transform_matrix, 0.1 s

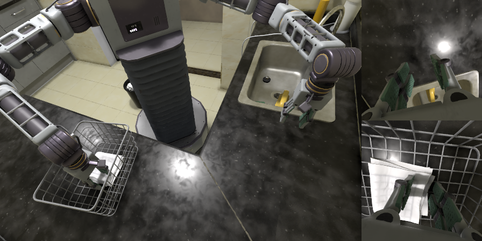R 581 -368 781, 1 -1 -100, 74 -67 2, 45. L 682 360 849, -7 -8 -99, -68 -73 11, 50. Camera 950 -80 1408, -61 10 -78, 34 93 -14
right matrix: 0.669 0.743 0.011 0.581 0.743 -0.669 -0.012 -0.368 -0.002 0.016 -1.000 0.781; gripper: 0.045
left matrix: 0.734 -0.676 -0.071 0.682 -0.680 -0.729 -0.081 0.360 0.003 0.107 -0.994 0.849; gripper: 0.050

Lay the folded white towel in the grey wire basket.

right matrix: 0.668 0.744 0.011 0.577 0.744 -0.668 -0.013 -0.365 -0.002 0.017 -1.000 0.780; gripper: 0.036
left matrix: 0.734 -0.676 -0.071 0.682 -0.680 -0.729 -0.082 0.360 0.003 0.108 -0.994 0.849
